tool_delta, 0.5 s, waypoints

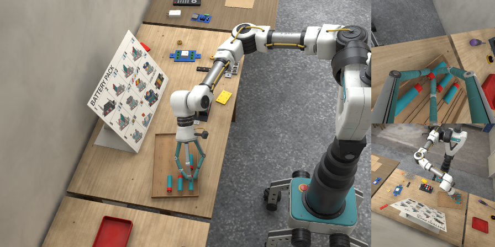R -61 1354 793, 5 76 -65, -89 -26 -38, 19, tips 0 -15 199, 15 9 199, -13 8 199. Base. Camera 2176, -5 79 61, 100 6 0

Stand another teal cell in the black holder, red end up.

R523508450501498512481t500506499i494497499m509493497 B500500500
